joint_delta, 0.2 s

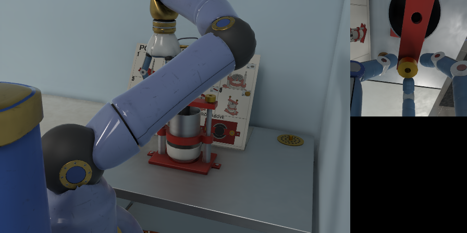R joints -122 -63 -78 90 -62 100 -111, 515 -67 206, 0 0 -100, -85 52 0, 36, tips 0 -26 146, 23 13 146, -22 13 147. Torso joints 542. Base. Camera -443 -235 510, 92 13 -37, 15 -99 3

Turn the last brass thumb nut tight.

R502509491500508491555495t500503500i497499500m503498500 B500500500
